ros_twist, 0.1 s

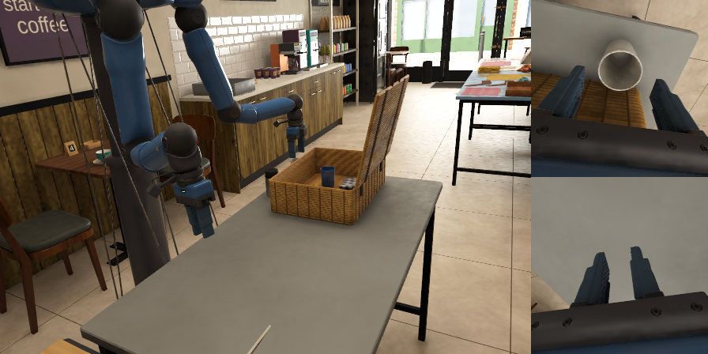R 316 -396 1011, 13 -5 -99, -85 50 -14, 29. L 365 534 916, 0 0 -100, 26 97 0, 81. Base. Camera 714 -1187 1451, -26 90 -34, 96 25 -7

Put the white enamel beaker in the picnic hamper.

right_twist: {linear: {x: 0.000, y: 0.000, z: 0.000}, angular: {x: 0.00, y: 0.00, z: 0.00}}
right_gripper: {position: 0.029}
left_twist: {linear: {x: 0.000, y: 0.002, z: -0.004}, angular: {x: 0.00, y: 0.00, z: 0.00}}
left_gripper: {position: 0.081}
cmd_vel: {linear: {x: 0.000, y: 0.000}, angular: {z: 0.00}}
